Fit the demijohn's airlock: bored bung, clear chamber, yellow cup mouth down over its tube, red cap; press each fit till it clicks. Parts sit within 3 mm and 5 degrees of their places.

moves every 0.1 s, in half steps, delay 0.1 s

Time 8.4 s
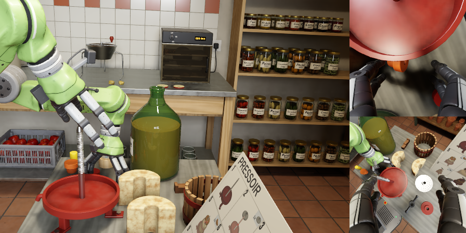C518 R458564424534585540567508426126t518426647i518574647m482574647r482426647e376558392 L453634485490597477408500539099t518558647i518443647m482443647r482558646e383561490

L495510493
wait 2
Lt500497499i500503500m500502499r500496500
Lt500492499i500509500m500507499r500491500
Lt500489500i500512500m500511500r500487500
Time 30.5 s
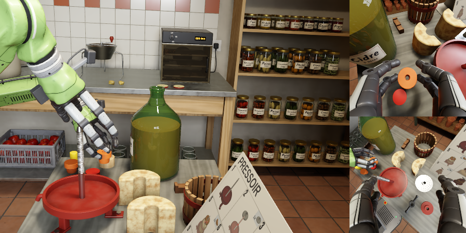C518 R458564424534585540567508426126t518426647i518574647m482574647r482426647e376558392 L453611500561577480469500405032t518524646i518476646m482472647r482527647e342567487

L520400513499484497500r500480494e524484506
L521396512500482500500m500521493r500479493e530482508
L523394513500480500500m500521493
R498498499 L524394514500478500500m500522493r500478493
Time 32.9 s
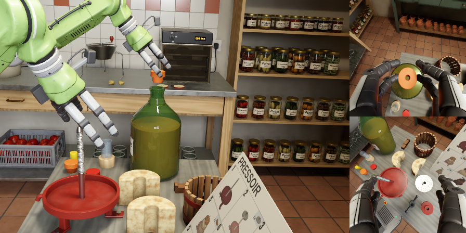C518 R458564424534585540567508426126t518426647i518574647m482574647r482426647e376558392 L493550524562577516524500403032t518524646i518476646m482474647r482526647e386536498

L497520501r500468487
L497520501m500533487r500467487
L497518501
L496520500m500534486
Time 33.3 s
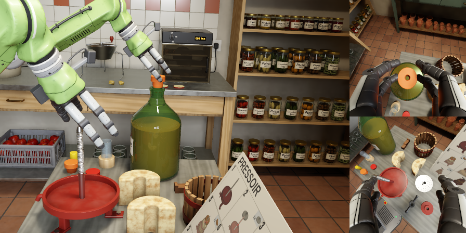C518 R458564424534585540567508426126t518426647i518574647m482574647r482426647e376558392 L493555525562577516524500403032t518524646i518476646m482473647r482527647e385538498

L497522498m500535486r500465486
L497524498r500465485
Re503498499 L498524499m500536485r500464484e500518500
L498520499r500463484
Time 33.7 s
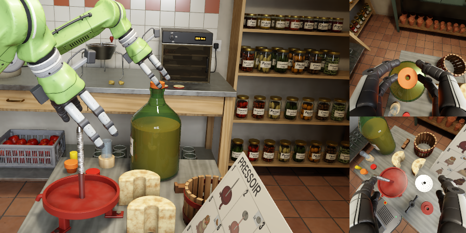C518 R458564424534585540567508426126t518426647i518574647m482574647r482426647e376558392 L492560525562577516524500403032t518524646i518476646m482473647r482528647e384541497

L498526499m500537484r500462484
L500532500m500538483r500462483
L500534500r500461483
L500534500m500539483r500461483
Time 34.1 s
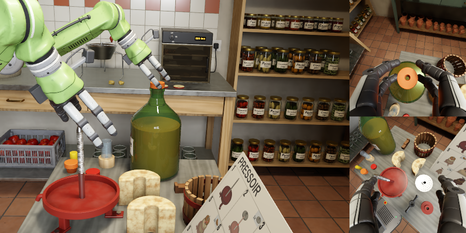C518 R458564423534585540567508426126t518426647i518574647m482574647r482426647e376558392 L492560524564576516524500403032t518524646i518476646m482472647r482528647e384542497

Lm500540483
Lr500461483
Lm500540482
L499526502
L499516502
L500506500
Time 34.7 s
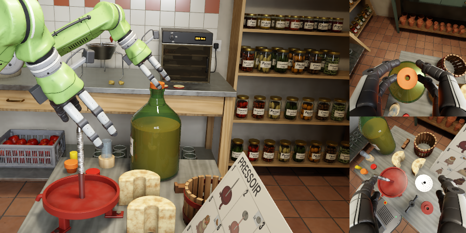C518 R458564423534585540567508426126t518426647i518574647m482574647r482426647e376558392 L492560524563576516524500403032t518524646i518476646m482472647r482527646e384542497

L498496499
L498492499
hold
hold
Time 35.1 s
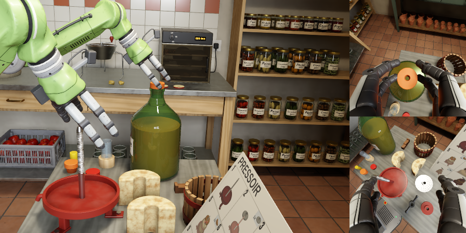C518 R458564424534585540567508426126t518426647i518574647m482574647r482426647e376558392 L493560524562577516524500403032t518524646i518476646m482472647r482527647e384541497

L498498499t500504500i500496500m500536484r500464484
L498502499t500510500i500490500m500531486r500470486
Lt500514500i500485500m500525489r500476489
Lt500517500i500483500m500518492r500484492
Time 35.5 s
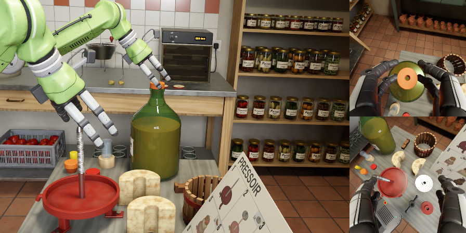C518 R458564424534585540567508426126t518426647i518574647m482574647r482426647e376558392 L493560524562577516524500403044t518531646i518470646m482472646r482528646e384542497

Li500487500m500514494r500487495
Lm500511496r500490496
Lm500508498r500493498
Lm500505499r500496499
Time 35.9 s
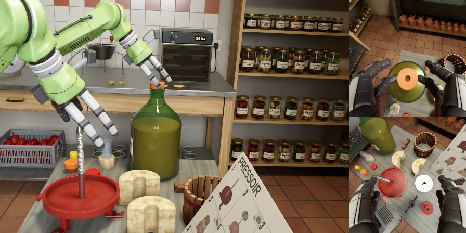C518 R458564424534585540567508426126t518426647i518574647m482574647r482426647e376558392 L493560525562577516524500403074t518545646i518455647m482471645r482529644e384542497

Lm500502500r500498500
Lm500499500r500501501
Lm500496501r500504501
Lm500494501r500507501
Lm500491501r500510501
Lm500489501r500511501
Lm500490501r500509501
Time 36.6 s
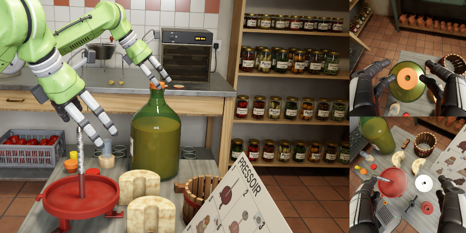C518 R458564424534585540567508426126t518426647i518574647m482574647r482426647e376558392 L493560524562577516524500403074t518545646i518455646m482465646r482536646e384542497

hold
hold
L497496498
hold
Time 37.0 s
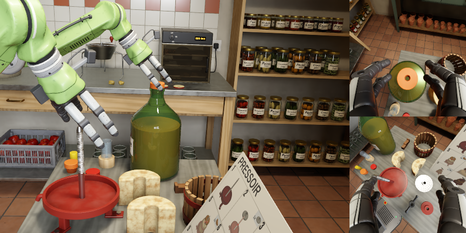C518 R458564424534585540567508426126t518426647i518574647m482574647r482426647e376558392 L493560524562577516524500403074t518545646i518455646m482455647r482545647e384542497

hold
hold
L487486495
L474474493t500497500i500503500m500502500r500497500
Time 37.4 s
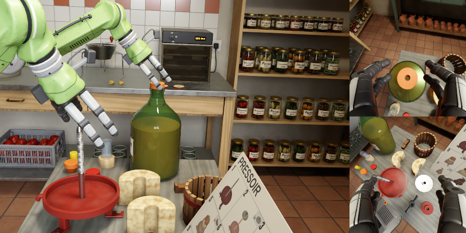C518 R458564424534585540567508426126t518426647i518574647m482574647r482426647e376558392 L492560524562577516524500403074t518545646i518455646m482455647r482545647e384542497

L460468489t500495500i500505500m500505500r500495500
L446474486t500495500i500505500
L430494482t500495500i500505500m500505500r500495500
L418518482500498500500t500495500i500505500m500505500r500495500
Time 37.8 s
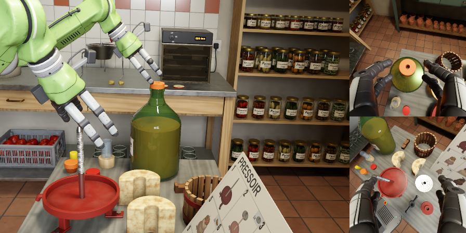C518 R458564424534585540567508426126t518426647i518574647m482574647r482426647e376558392 L484555522563576516524500403065t518540646i518459646m482459647r482541647e379543496

L414542486500496500500t500497500
L416558495500496500500t500489498i500517497m500517497r500483497
L423572503499494502500t500498500i500504500m500504500r500496500
L431580510499492502500t500502500i500498500m500498500r500502500
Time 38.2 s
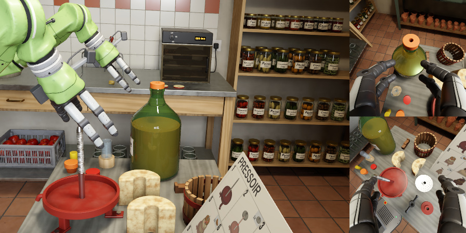C518 R458564424534585540567508426126t518426647i518574647m482574647r482426647e376558392 L466564520563576517527500404045t518532646i518470645m482470646r482530646e363551492

L438586516499492502500t500505501
Re502498501 L446588523499492502500e442542489
L455590528500492500500
L461594529502492501500
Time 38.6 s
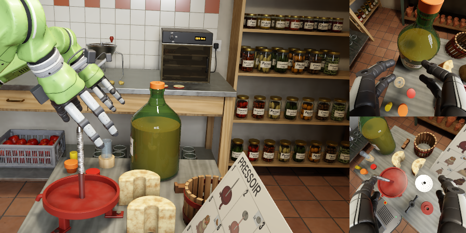C518 R458564424534585540567508426126t518426647i518574647m482574647r482426647e376558392 L455582524561576520532499405055t518536646i518465646m482465646r482535646e348559489

L469590526502492501500
L478580527500492500500
L487562520
L492540514
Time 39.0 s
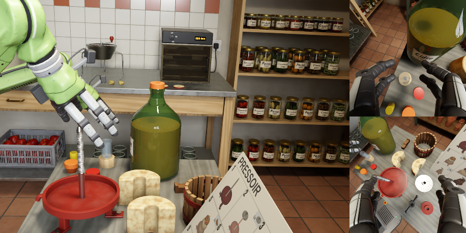C518 R458564424534585540567508426126t518426647i518574647m482574647r482426647e376558392 L449600530560577524537500407055t518536646i518465646m482464646r482535646e341565487

L494520506
hold
hold
L498496499500498500500
hold
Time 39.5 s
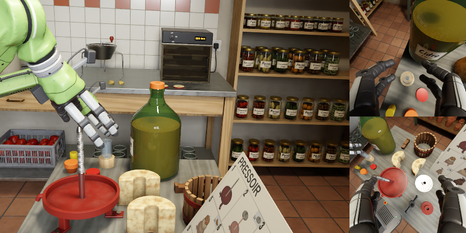C518 R458564424534585540567508426126t518426647i518574647m482574647r482426647e376558392 L449604532560577524537500407055t518536646i518465646m482464646r482535646e340566487

hold
L498510499
L499524497
L499536497
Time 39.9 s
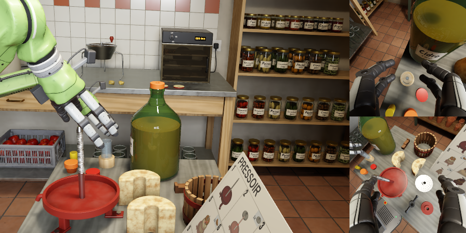C518 R458564424534585540567508426126t518426647i518574647m482574647r482426647e376558392 L449605532559577524538500408055t518536646i518465646m482464646r482535646e340567487

L498540499
L498540499
L498536499t500497500i500502500m500503500r500498500
L498528499t500492500i500508500m500508500r500492500
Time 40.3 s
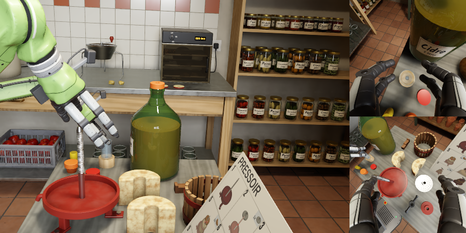C518 R458564424534585540567508426126t518426647i518574647m482574647r482426647e376558392 L449613531559577524538500408055t518536646i518465646m482464646r482535646e340568487

L497520498t500488500i500511500m500512500r500488500
L498508499t500489500i500511500m500512500r500488500
L498502499t500496499i500506499m500507499r500494499
Lt500488495i500519494m500520493r500480493
